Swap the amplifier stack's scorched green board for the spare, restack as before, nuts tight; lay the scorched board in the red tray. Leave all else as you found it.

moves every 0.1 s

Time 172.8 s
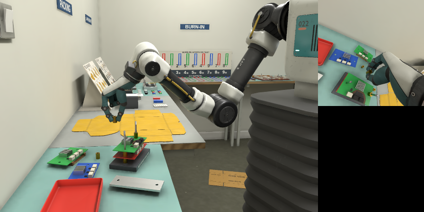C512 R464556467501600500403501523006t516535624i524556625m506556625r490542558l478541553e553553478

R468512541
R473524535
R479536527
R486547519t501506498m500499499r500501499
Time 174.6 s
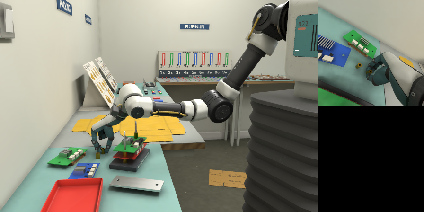C512 R452591483500600500403500523006t515535624i524557626m506556625r490543557l478541552e554553494

Rt500496500i500504500m500505500
Rt500491500i500510499m500510500r500500502l500500501
Rt500493500m500509500r500498504l501498503
Rt500496500r500500504l500499503
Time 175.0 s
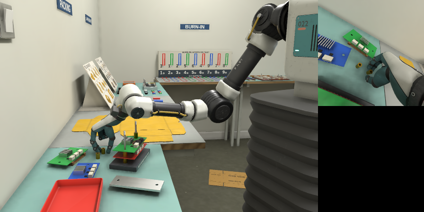C512 R452591483500600500403500523022t515528624i524565625m506565625r490542559l478541554e554553494

Rr500498505l501498503
Rr500499505l501498503
Rm501500500l501499503
R501493499
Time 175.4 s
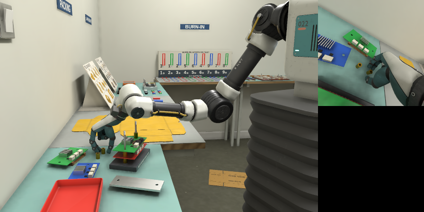C512 R452591483500600500403500523025t515527624i524567625m506567625r490540565l479538558e554553494

R501485499
R501473499l500500501
R502463500
R505454500
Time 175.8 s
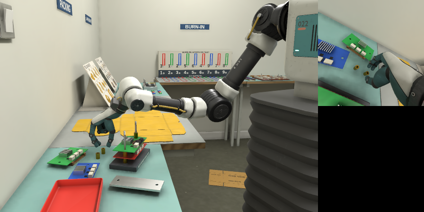C512 R452583483500600500403500523025t515527624i524567625m507567625r490540566l479539559e553552495

R510445499
R520445497
R532450497
R545464496
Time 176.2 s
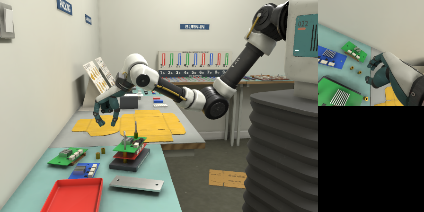C512 R458563482500600500403500523025t515527624i524567625m507567625r490540566l478539559e551551498

R555480496
R555494496
R548501496
R532502497
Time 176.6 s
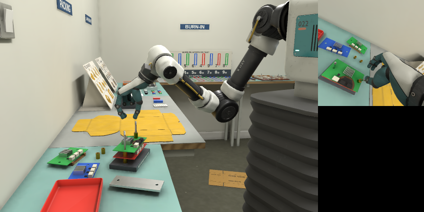C512 R478559481499600500403499523025t515527624i524567625m507567625r490540566l478539560e562556503

R516502498
hold
hold
hold
